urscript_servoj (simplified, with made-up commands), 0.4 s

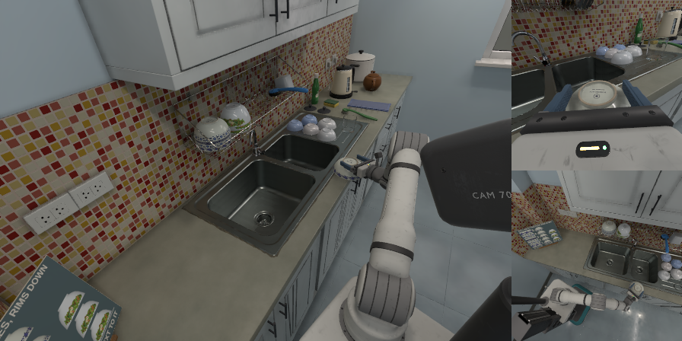R joints 68 58 90 119 66 29, 492 -604 882, 96 -26 -11, -26 -96 -2, 96. Torso joints 446. Base. Camera -4 398 1630, 63 -50 -59, -67 -74 -8
servoj([1.1907, 1.0049, 1.5728, 2.0838, 1.1504, 0.5083])
rq_move(33)
set_torso([0.446])
set_base([0.000, 0.000, 0.0000])

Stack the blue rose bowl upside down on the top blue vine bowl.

servoj([1.1915, 1.0046, 1.5730, 2.0830, 1.1509, 0.5085])
rq_move(117)
set_base([0.000, 0.000, -0.0001])
